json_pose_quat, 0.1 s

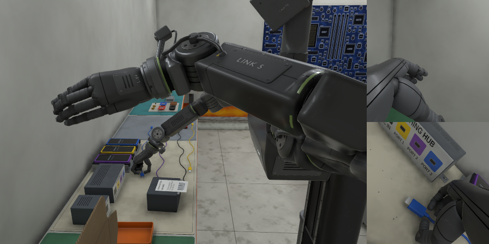R 531 -434 -3, -2 7 -100, 96 26 0, 9, tips 14 24 90, 15 55 91, 5 36 62, -8 34 56, -18 33 50. L 464 274 541, 70 -44 -57, -63 -75 -19, 81, tips 13 10 103, 18 -89 104, 3 -89 105, -11 -90 102, -24 -88 86. Base. Camera 281 740 681, 5 -94 -34, -100 -5 -1
{"right": {"position": [0.531, -0.434, -0.003], "rotation": [0.029, -0.606, -0.794, -0.024], "gripper": 0.009, "thumb": [0.014, 0.024, 0.090], "index": [0.015, 0.055, 0.091], "middle": [0.005, 0.036, 0.062], "ring": [-0.008, 0.034, 0.056], "little": [-0.018, 0.033, 0.050]}, "left": {"position": [0.464, 0.274, 0.541], "rotation": [0.076, 0.814, -0.346, 0.459], "gripper": 0.081, "thumb": [0.013, 0.010, 0.103], "index": [0.018, -0.089, 0.104], "middle": [0.003, -0.089, 0.105], "ring": [-0.011, -0.090, 0.102], "little": [-0.024, -0.088, 0.086]}, "base": [0.000, 0.000, 0.000]}

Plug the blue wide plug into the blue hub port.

{"right": {"position": [0.531, -0.434, -0.004], "rotation": [0.029, -0.606, -0.794, -0.023], "gripper": 0.004, "thumb": [0.014, 0.029, 0.090], "index": [0.015, 0.051, 0.091], "middle": [0.005, 0.037, 0.063], "ring": [-0.008, 0.034, 0.055], "little": [-0.017, 0.032, 0.050]}, "left": {"rotation": [0.076, 0.815, -0.346, 0.459]}}
